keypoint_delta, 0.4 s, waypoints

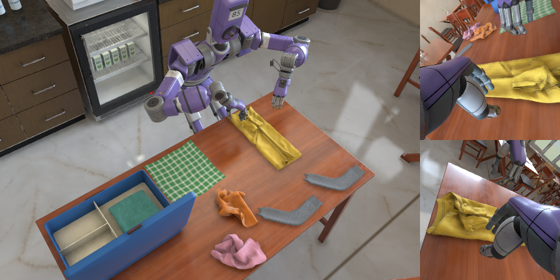R 171 1362 1299, 0 100 -1, 98 0 20, 34, tips 15 23 125, 21 71 125, 4 71 126, -13 72 122. L 380 1353 1389, 1 100 -1, 31 1 95, 34, tips 15 -22 125, 21 -71 125, 4 -71 125, -13 -72 122. Base. Camera 1486, 3 77 64, 100 -3 0

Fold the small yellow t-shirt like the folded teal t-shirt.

R480539566510501486490501514t500500500i500500500m500500500r500500500 L418547570524499490474500511t500500500i500500500m500500500r500500500
